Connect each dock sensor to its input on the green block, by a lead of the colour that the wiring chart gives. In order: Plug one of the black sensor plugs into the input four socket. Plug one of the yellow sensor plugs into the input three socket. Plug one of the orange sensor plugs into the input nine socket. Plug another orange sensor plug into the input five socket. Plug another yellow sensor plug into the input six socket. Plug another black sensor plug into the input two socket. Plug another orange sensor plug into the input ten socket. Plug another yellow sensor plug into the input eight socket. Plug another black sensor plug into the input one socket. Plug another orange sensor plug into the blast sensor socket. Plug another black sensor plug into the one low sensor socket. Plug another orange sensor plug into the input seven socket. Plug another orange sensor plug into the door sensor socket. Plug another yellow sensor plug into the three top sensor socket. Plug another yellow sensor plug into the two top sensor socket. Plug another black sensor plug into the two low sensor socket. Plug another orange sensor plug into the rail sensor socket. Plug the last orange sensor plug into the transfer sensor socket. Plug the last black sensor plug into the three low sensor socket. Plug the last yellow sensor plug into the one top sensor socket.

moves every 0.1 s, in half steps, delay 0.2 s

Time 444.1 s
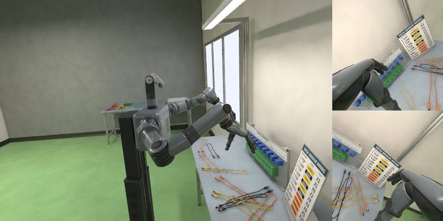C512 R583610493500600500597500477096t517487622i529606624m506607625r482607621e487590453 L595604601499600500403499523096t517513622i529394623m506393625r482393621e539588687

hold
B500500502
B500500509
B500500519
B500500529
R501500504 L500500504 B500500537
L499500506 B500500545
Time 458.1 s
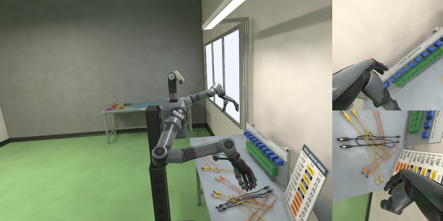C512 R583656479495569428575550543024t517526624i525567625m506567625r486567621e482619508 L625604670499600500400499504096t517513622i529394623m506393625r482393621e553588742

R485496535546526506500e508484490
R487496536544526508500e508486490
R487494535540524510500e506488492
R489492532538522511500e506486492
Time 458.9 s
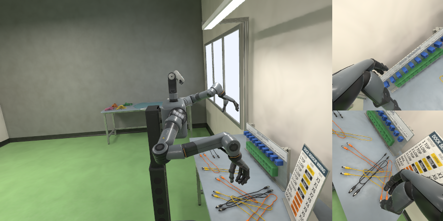C512 R576655496469595491587532537024t517526624i525567625m506567625r486567621e485613504 L625604670499600500400499504096t517513622i529394623m506393625r482393621e553588742

R495490516520512507500e502496498
R496492512516510505500e502496498
R498494510510506504500e502494498
R498496506506504502500e502496498
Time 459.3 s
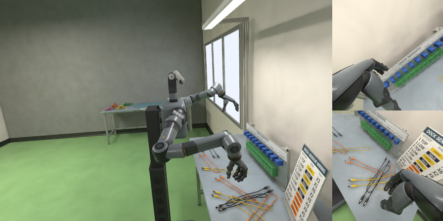C512 R575653501463592511589531533024t517526624i525567625m506567625r486567621e485611504 L625604670499600500400499504096t517513622i529394623m506393625r482393621e553588742

hold
hold
hold
hold
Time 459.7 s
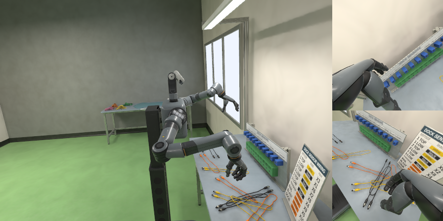C512 R574652503462591518590531531024t517526624i525567625m506567625r486567621e485611503 L625604670499600500400499504096t517513622i529394623m506393625r482393621e553588742

Lm500503500
Lm500519498r501513502
Lm500547484r504545493
Li500501500m500555461r505560469
Lm500538456r503546451
Lm500514469r501520457
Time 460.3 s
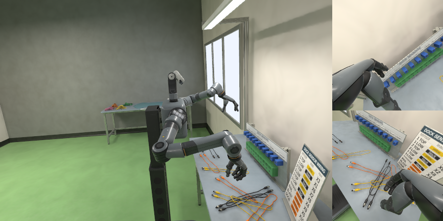C512 R574652503462591518590531531024t517526624i525567625m506567625r486567621e485611503 L625604670499600500400499504090t517513622i529394623m506419621r484414622e553588742

hold
Lr500500492
Lt500499500i500503501r500500497
L492520504498498502500t500494502i499512502
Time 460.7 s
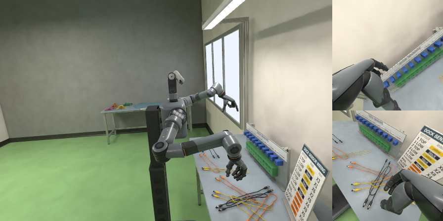C512 R574652503462591518590531531024t517526624i525567625m506567625r486567621e485611503 L625604670499600500400499504071t517513622i529395624m506456576r487460570e553588742

L484548513494496502500t500488502i498516499
R500500502 L475572519490494504500t500486501i499513496
L469586523488492506500t500490499i499510490
L471584523488492504500t500492494i499511486
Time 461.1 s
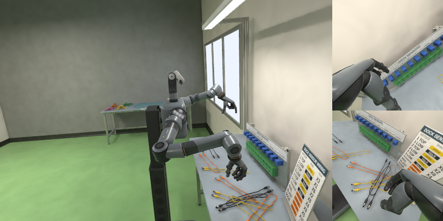C512 R574652502462591518590531531024t517526624i525567625m506567625r486567621e485611503 L623609671498600498400498502059t517507624i528407625m506456575r487460567e549589744

L477574517490494504500t500489486i499511489e452540510
L478566513492496504500t500489485i499510494e467626485
L479568517492494504500t500490490i499510499e460690455
L477576523490492504500t500490496i499505500e442672440
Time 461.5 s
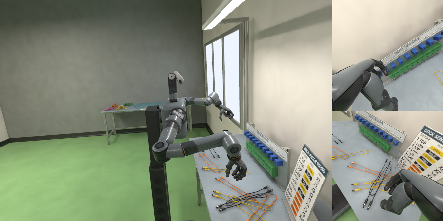C512 R574652503462591518590531531024t517526624i525567625m506567625r486567621e485611503 L617627675495599490400494497035t517491618i527423610m506456575r487460567e536593748

L471584523490492504500t500490499i500504500e426604455
L467590521490492504500t500497500i500502500e415550477
L467594523490492504500t500499500
L467596523488492504500t500499500
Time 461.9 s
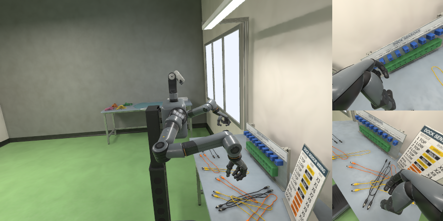C512 R575652503462591518590531531024t517526624i525567625m506567625r486567621e485611503 L611643679492598481401491493018t517478608i526432609m506456575r487460567e523626739

L469596523488492504500t500497500
L469596523488490502500t500498499i500503499m500500499r500500499
L467598523486490503500t500499500i500501500m500501500
L467598523486492503500t500499500
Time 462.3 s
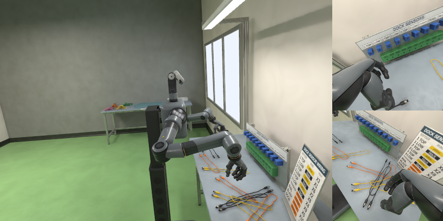C512 R574652503462591518590531531024t517526624i525567625m506567625r486567621e485611503 L604663684490596473402487488014t517475608i526434609m506456575r487460567e505631735

L469596525488492502500i500499500
L469596525488492502500i500499500r500500501
L471592521488492502500m500499500
L475580517490494502500
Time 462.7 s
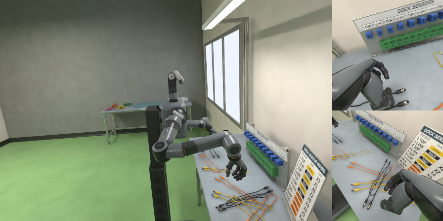C512 R574652503462591518590531531024t517526624i525567625m506567625r486567621e485611503 L597685688491592462403483483012t517474608i526435609m506457575r487460566e491633729

L480560513494496500500
L490528506
L498506502500498500500
hold
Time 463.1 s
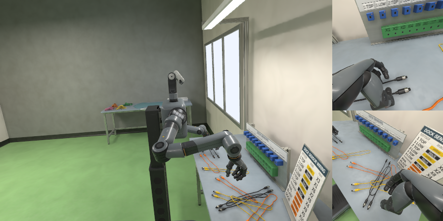C512 R574652503462591518590531531024t517526624i525567625m506567625r486567621e485611503 L591702692491589455404480480012t517473608i526434609m506456575r487460567e486634726

hold
hold
hold
hold
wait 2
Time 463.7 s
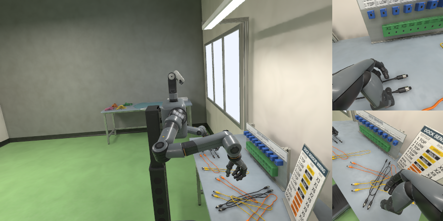C512 R574652503462591518590531531024t517526624i525567625m506567625r486567621e485611503 L591702692492589455404480479012t517473608i526434609m506456575r487460567e485634725

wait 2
L491516480500502500500
L485532461500504500500
L484538459500504500500
L489538468
L493536484
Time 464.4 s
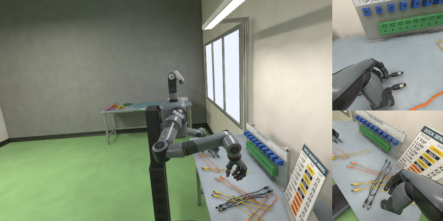C512 R574652503462591518590531531024t517526624i525567625m506567625r486567621e485611503 L589707687491589455404480481012t517473608i526434609m506456575r487460567e485636723

L498528494
L500516500
hold
hold
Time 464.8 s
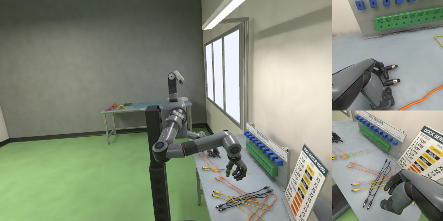C512 R574652503462591518590531531024t517526624i525567625m506567625r486567621e485611503 L588713684491589455404481482012t517473608i526435608m506456575r487460567e485639719

Li500498502
R502500500500500502500 Lr500500499
Lt500497500i500501502
L498502500500504502500t500495500i500503502
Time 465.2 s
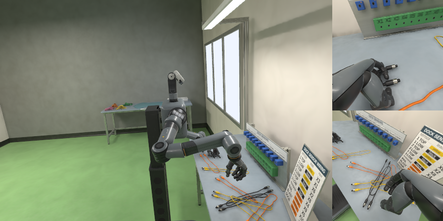C512 R574652503462591518590531531024t517526624i525567625m506567625r486567621e485611503 L588713684491589456404481481011t517473608i526435608m506456575r487460567e485639719

L500500500i500504501
R500498502 L500504500500504502500t500497500i500504501
L500504500500502502500t500498500i500505500r500500501
L498504500i500505500
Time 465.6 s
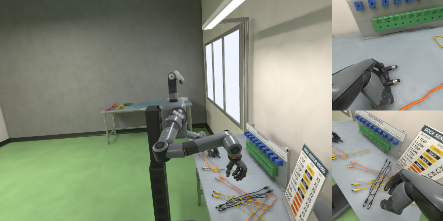C512 R574652503462591518589532531024t517526624i525567625m506567625r486567621e485610503 L588713684490589456403481483005t517469608i525439609m506456575r487460566e485639720

Lt500502499i500500501
Lt501497497i500503498m500500498r500500499
R500500500 Lt501491496i499506496m500500497r500500497
Lt501488495i499509494m500500497
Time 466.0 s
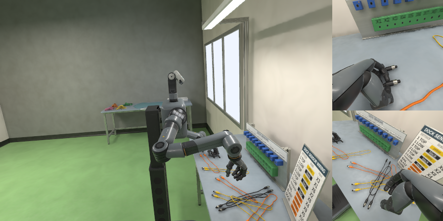C512 R574652503462591518589532531024t517526624i525567625m506567625r486567621e485610503 L588713684489589456403481484004t517470608i525443609m506456575r487460567e486639720

L498498500t501489496i499510495m500500497r500500497
L498476502m500500497r500500497
L500450504498498502500t502491497i499509496m500500497r500500497
L506422506494490506500t502495498i499506497m500500497r500500497
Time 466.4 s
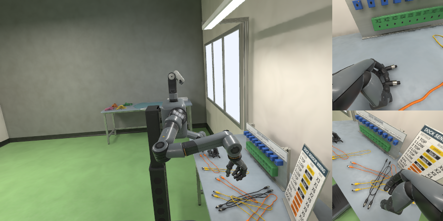C512 R574652503462591518589532531024t517526624i525567625m506567625r486567621e485610503 L588713684489589456403480484000t516466606i525444608m506456571r487460563e486639720

L510404512486480513500t503496499i500505498m500500497r500500497
L517390521475468517500t503495498m500500497
L521380529465462517500t502493498i499506497m500500497r500499498
L525376533459462516500t502492497i500508496m500500497r500499498
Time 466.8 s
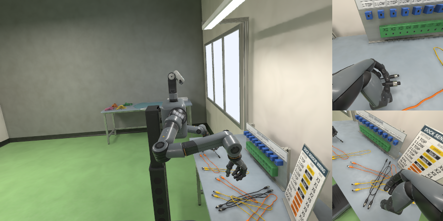C512 R574652503462591518589532531024t517526624i525567625m506567625r486567621e485610503 L589695685489585448407473475001t516467607i525444609m506456567r487460559e484635723

L525378535456466512500t502491496i499509495m500499498
L523378535454470508500t502490495i499510494r500499499
L519378535454474502500t503489495
L515378535454480496500i499511493r500499499
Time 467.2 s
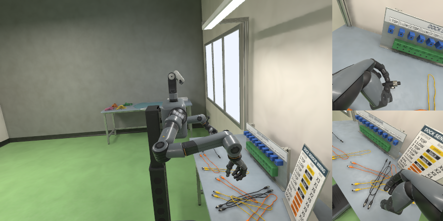C512 R574652503462591518589532531024t517526624i525567625m506567625r486567621e485610503 L595668692500564423420454462001t516467607i525444609m506455564r487459557e485633726

L511380536456484494500
L505380534458486492500
L501378530462490487500
L499376526465494485500
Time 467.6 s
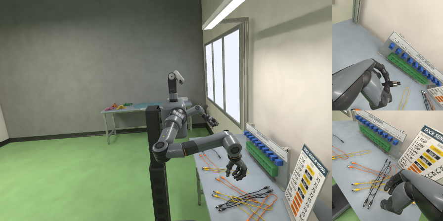C512 R574652503462591518589532531024t517526624i525567625m506567625r486567621e485610503 L599640699514536408424444467001t515467607i525444609m506455564r486458556e485635724

L497376520469496485500
L495374514475498483500
L492372512479500483500
L492372508483500483500
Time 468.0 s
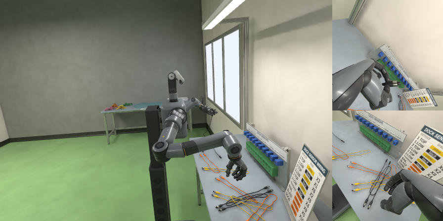C512 R574652503462591518589532531024t517526624i525567625m506567625r486567621e485610503 L598612704522511403420446476000t515467607i525444608m506455564r486458556e489637724

L492372504487498482500
L492370502491498482500
L492372502493498482500
L494388502493496484500
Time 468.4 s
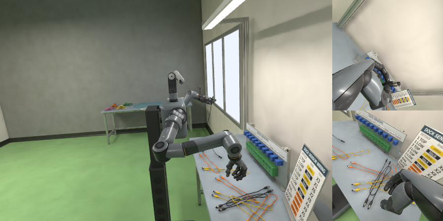C512 R574652503462591518589532531024t517526624i525567625m506567625r486567621e485610503 L597583705523498403413454480000t515467607i525444608m506455564r486458556e498636728

L496404500495496486500
L498420500498498488500
L498432502498498488500
L498438502496496490500
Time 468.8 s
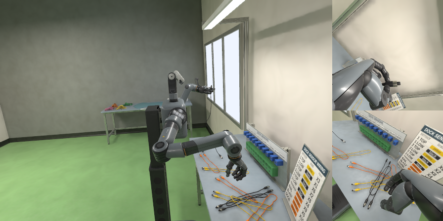C512 R574652503462591518589532531024t517526624i525567625m506567625r486567621e485610503 L596560705525493403409463480001t515467607i525444609m506455564r486458556e507630736

L498440502498496490500t503491496i499509495
L498440502498496490500t503494498i500505497m500500499
L498438502498498490500t503496498i500504497
L496440500498498490500t502496498
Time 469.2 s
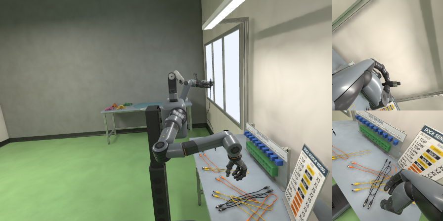C512 R574652503462591518589532531024t517526624i525567625m506567625r486567621e485610503 L595546706526489404407469478001t515467607i525444609m506455564r486458556e513624741

L496440500498496490500e511464518
L494440500498496490500
L492444500498498492500
L494464500i500505498m500500501
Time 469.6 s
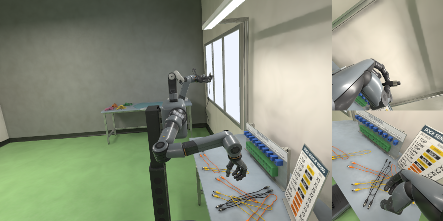C512 R574652503461591518589532531024t517526624i525567625m506567625r486567621e485610503 L595533706527486405406476476001t516467607i525444608m506455563r486458556e517617744

L500488500500500498500
hold
hold
hold
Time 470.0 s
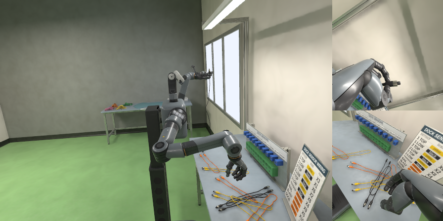C512 R574652503462591518589532531024t517526624i525567625m506567625r486567621e485610503 L594526706527485405405479476001t516467607i525444609m506455563r486458556e519612746

hold
hold
hold
hold
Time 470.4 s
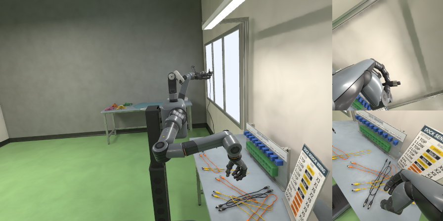C512 R574652503462591518589532531024t517526624i525567625m506567625r486567621e485610503 L594526706527485405405479476001t516467607i525444609m506455564r486458556e519612746

hold
hold
hold
hold
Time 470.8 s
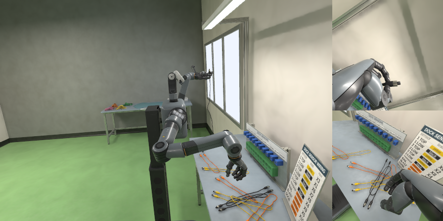C512 R574652503462591518589532531024t517526624i525567625m506567625r486567621e485610503 L594526706527485405405479476001t516467607i525444609m506455564r486458556e519612746

hold
hold
hold
hold
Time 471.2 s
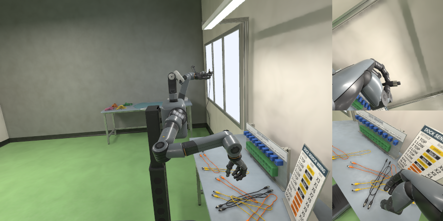C512 R574652503462591518589532531024t517526624i525567625m506567625r486567621e485610503 L594526706527485405405479476001t516467607i525444609m506455564r486458556e519612746

hold
hold
hold
hold
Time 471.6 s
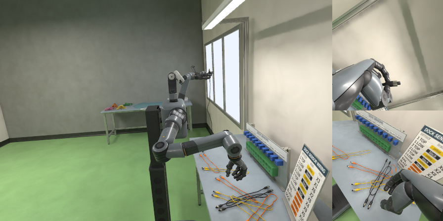C512 R574652503462591518589532531024t517526624i525567625m506567625r486567621e485610503 L594526706527485405405479476001t516467607i525444609m506455564r486458556e519612746

hold
hold
hold
hold
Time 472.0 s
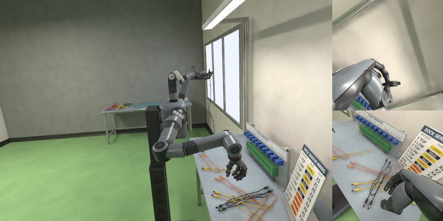C512 R574652503462591518589532531024t517526624i525567625m506567625r486567621e485610503 L594526706527485405405479476001t516467607i525444609m506455564r486458556e519612746

hold
hold
hold
hold
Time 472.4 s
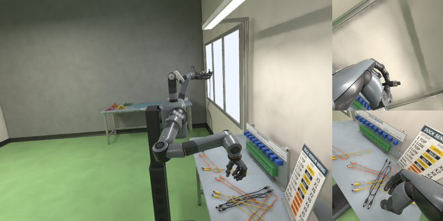C512 R574652503462591518589532531024t517526624i525567625m506567625r486567621e485610503 L594526706527485405405479476001t516467607i525444609m506455564r486458556e519612746

hold
hold
hold
hold
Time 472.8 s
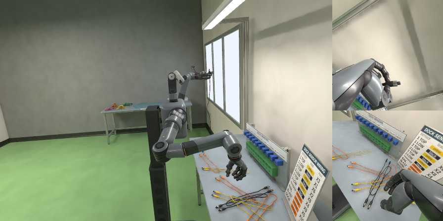C512 R574652503462591518589532531024t517526624i525567625m506567625r486567621e485610503 L594526706527485405405479476001t516467607i525444609m506455564r486458556e519612746

hold
hold
hold
hold
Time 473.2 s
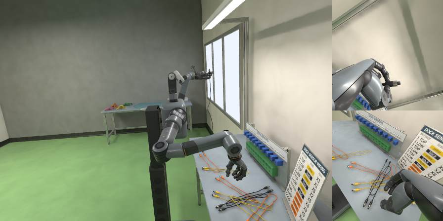C512 R574652503462591518589532531024t517526624i525567625m506567625r486567621e485610503 L594526706527485405405479476001t516467607i525444609m506455564r486458556e519612746

hold
hold
hold
hold
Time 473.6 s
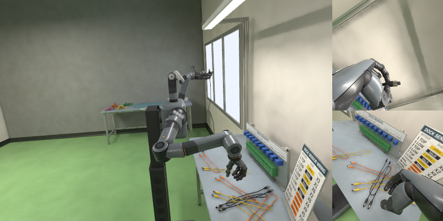C512 R574652503462591518589532531024t517526624i525567625m506567625r486567621e485610503 L594526706527485405405479476001t516467607i525444609m506455564r486458556e519612746

hold
hold
hold
hold
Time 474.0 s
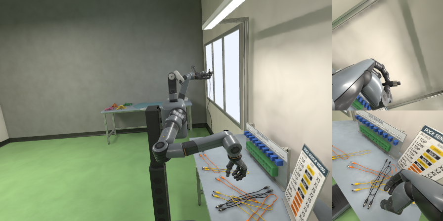C512 R574652503462591518589532531024t517526624i525567625m506567625r486567621e485610503 L594526706527485405405479476001t516467607i525444609m506455564r486458556e519612746

hold
hold
hold
hold
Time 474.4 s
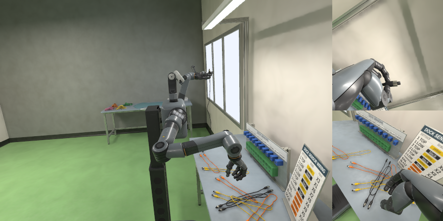C512 R574652503462591518589532531024t517526624i525567625m506567625r486567621e485610503 L594526706527485405405479476001t516467607i525444609m506455564r486458556e519612746

hold
hold
hold
hold
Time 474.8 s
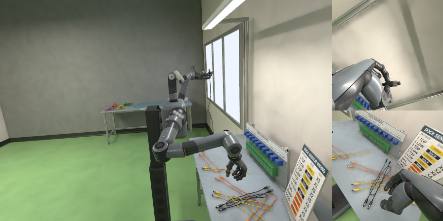C512 R574652503462591518589532531024t517526624i525567625m506567625r486567621e485610503 L594526706527485405405479476001t516467607i525444609m506455564r486458556e519612746

hold
hold
hold
hold
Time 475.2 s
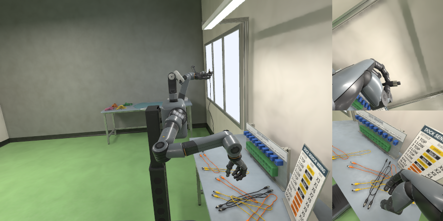C512 R574652503462591518589532531024t517526624i525567625m506567625r486567621e485610503 L594526706527485405405479476001t516467607i525444609m506455564r486458556e519612746

hold
hold
hold
hold
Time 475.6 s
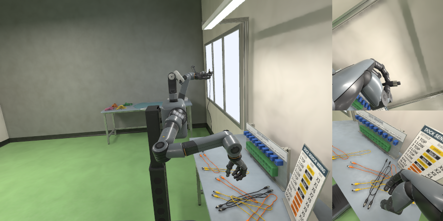C512 R574652503462591518589532531024t517526624i525567625m506567625r486567621e485610503 L594526706527485405405479476001t516467607i525444609m506455564r486458556e519612746

hold
Lt501496499
hold
hold
